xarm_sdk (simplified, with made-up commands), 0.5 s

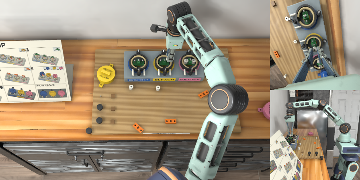R 612 18 134, 0 0 -100, 100 0 0, 18. Base. Camera -56 187 1239, 42 -1 -91, -1 -100 1
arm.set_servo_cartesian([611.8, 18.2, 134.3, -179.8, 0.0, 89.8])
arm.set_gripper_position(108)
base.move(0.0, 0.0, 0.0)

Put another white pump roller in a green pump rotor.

arm.set_servo_cartesian([611.8, 18.5, 119.8, -179.8, 0.0, 89.8])
arm.set_gripper_position(59)
